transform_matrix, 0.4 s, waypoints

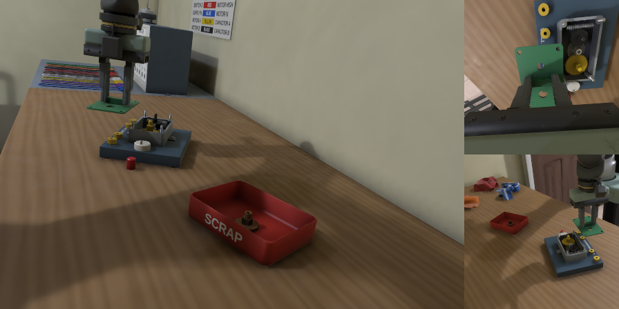R 540 347 105, -1 0 -100, 91 -41 -1, 31. Camera 449 -385 256, 42 85 -32, 91 -40 14
matrix: 0.407 0.914 -0.007 0.540 0.914 -0.407 -0.002 0.347 -0.004 -0.005 -1.000 0.105; gripper: 0.031

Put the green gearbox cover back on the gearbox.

matrix: 0.407 0.913 -0.006 0.615 0.913 -0.407 0.002 0.346 -0.001 -0.006 -1.000 0.094; gripper: 0.000
